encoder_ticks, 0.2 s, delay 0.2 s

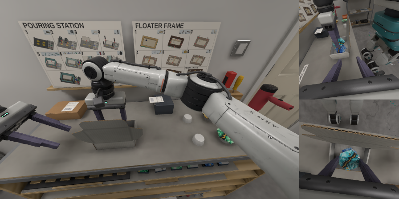R joints 93 -5 -82 65 90 -98 -103, 476 75 935, 0 0 -100, 12 99 0, 79. L joints 105 70 -109 89 145 -79 -86, 437 257 968, -10 -76 -64, -99 12 0, 60. Torso joints 305. Base. Head -12 35. Camera 156 -18 1291, 80 -16 -58, -20 -98 0
3110,1996,1113,2791,3072,929,874,79,3247,2846,807,3062,3701,1151,1066,60,305,0,0,2048,1917,2452

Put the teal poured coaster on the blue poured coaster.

3070,2003,1093,2805,3044,960,877,64,3247,2846,807,3063,3701,1151,1066,60,305,0,0,2048,1918,2452
